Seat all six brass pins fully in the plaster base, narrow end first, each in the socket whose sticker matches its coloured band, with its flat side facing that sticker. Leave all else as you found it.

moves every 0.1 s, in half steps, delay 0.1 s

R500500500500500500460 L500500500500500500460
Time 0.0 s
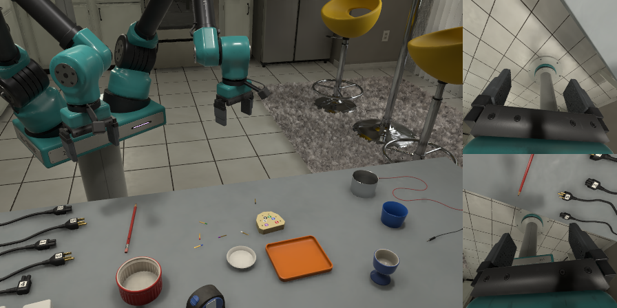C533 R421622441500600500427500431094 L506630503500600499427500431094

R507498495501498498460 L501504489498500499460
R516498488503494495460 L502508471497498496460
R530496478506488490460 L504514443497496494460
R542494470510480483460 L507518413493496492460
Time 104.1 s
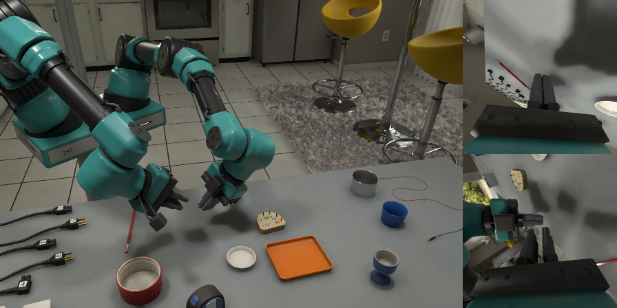C533 R475641417564565540444576466012 L486653430441581499560543433001

R517514511498492495500 L466486508507476541500
R509508509 L475492509504484525500
R502502505 L486494504502492513500
hold
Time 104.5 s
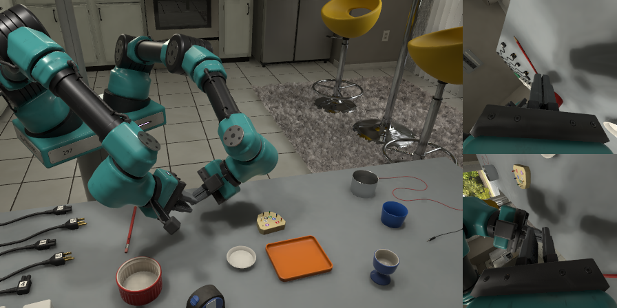C533 R479644419564563544449578463012 L479651432421561489556563446001

hold
L501500503499500502500
hold
L500500500
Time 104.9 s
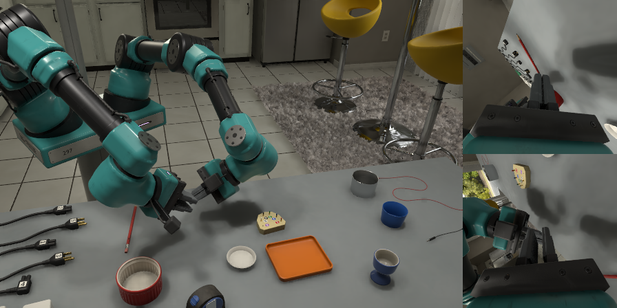C533 R479644419564563544449578463012 L478650432420559489555564447001

hold
hold
R499508502
R499516506498498499500
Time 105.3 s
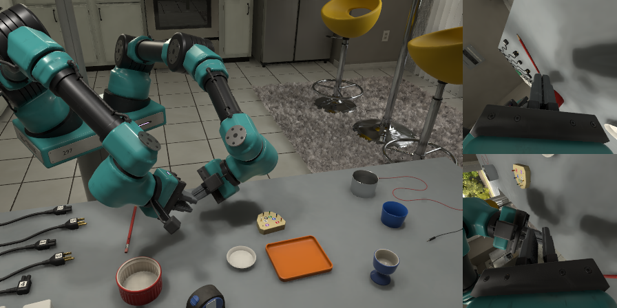C533 R479644419564563544449578463012 L478650432420559489555564447001

R500518512
R504516518498498499500
R504512518
R502508513
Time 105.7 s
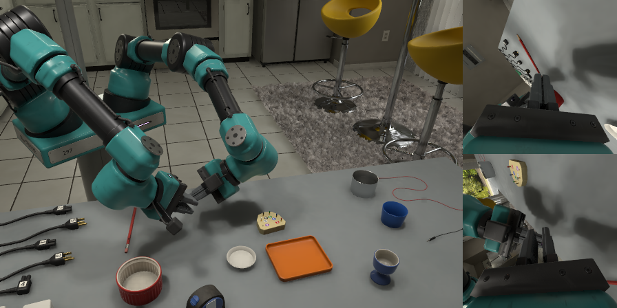C533 R479648422564563544450578461012 L478650432420559489555564447001

R502504505
hold
R500500500500500500488
hold
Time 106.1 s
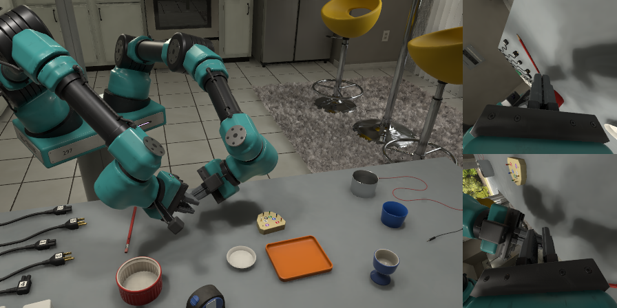C533 R479648423564563544450578461012 L478650432420559489555564447001

hold
hold
hold
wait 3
L500500500500500500511
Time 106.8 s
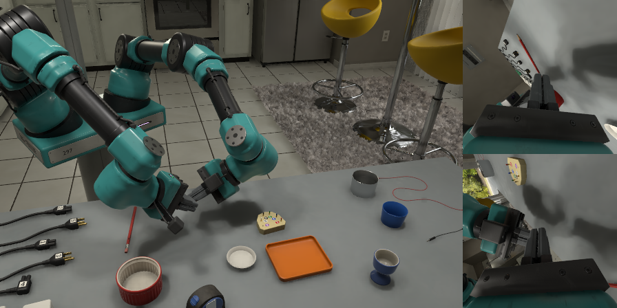C533 R479648423564563544450578461001 L478650432420559489555564447001

hold
hold
hold
R500500500501502503500 L500500500499496497500
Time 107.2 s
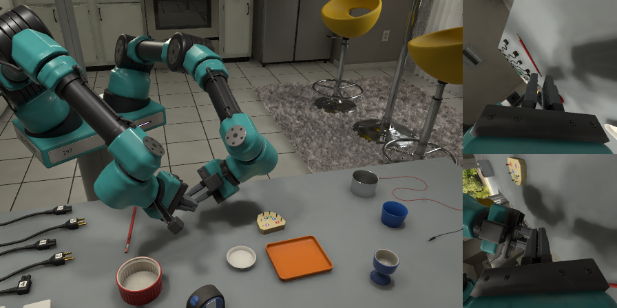C533 R479648423564563544450578461001 L478650432420559489555564447012

R500500500502504508500 L501500498496492495500
R500502500503510515500 L499500497491486491500
R498504499504514523500 L498502499488480484500
R498502499504514523500 L500500500490480481500
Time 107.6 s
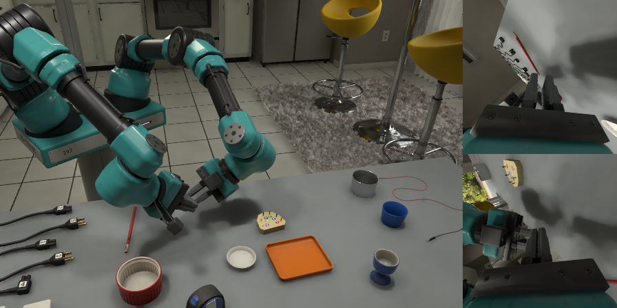C533 R479649423562566542444575464001 L478651432423562482560560448012

R498502499505510516500 L502500501493486484500
R498500499502506508500 L502498501496494491500
hold
L500500500
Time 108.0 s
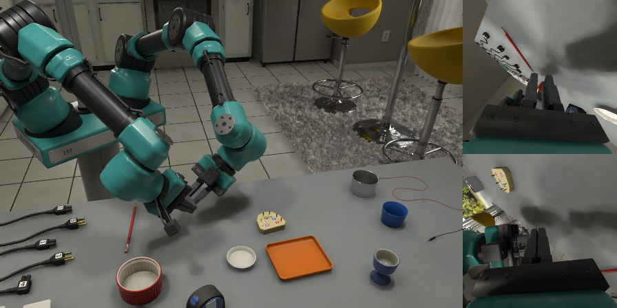C533 R479649423557572540433569471001 L478651432432567471571551452012

hold
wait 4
L500500500500500500488
hold
hold
